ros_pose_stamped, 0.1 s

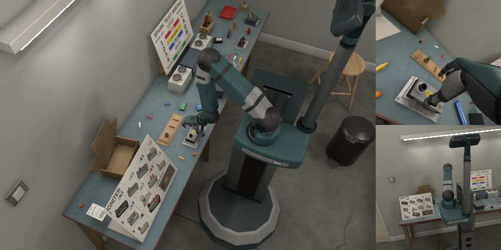R -11 -370 101, -9 -1 -100, -11 -99 2, 46, tips 15 5 126, 15 88 123, 6 44 74. Base. Camera 932 32 1614, -52 -23 -82, -40 92 0
pose: {position: {x: -0.0108, y: -0.3699, z: 0.1006}, orientation: {x: 0.998, y: -0.053, z: -0.043, w: 0.005}}
gripper: {position: 0.0460}
thumb: {thumb_x: 0.0151, thumb_y: 0.0047, thumb_z: 0.1265}
index: {index_x: 0.0152, index_y: 0.0879, index_z: 0.1231}
middle: {middle_x: 0.0061, middle_y: 0.0436, middle_z: 0.0745}
base: {forward: 0.0000, left: 0.0000, turn_left: 0.000}

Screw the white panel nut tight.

pose: {position: {x: -0.0087, y: -0.3700, z: 0.0926}, orientation: {x: 0.997, y: -0.014, z: -0.069, w: 0.009}}
gripper: {position: 0.0420}
thumb: {thumb_x: 0.0151, thumb_y: 0.0037, thumb_z: 0.1235}
index: {index_x: 0.0162, index_y: 0.0769, index_z: 0.1071}
middle: {middle_x: 0.0060, middle_y: 0.0432, middle_z: 0.0751}
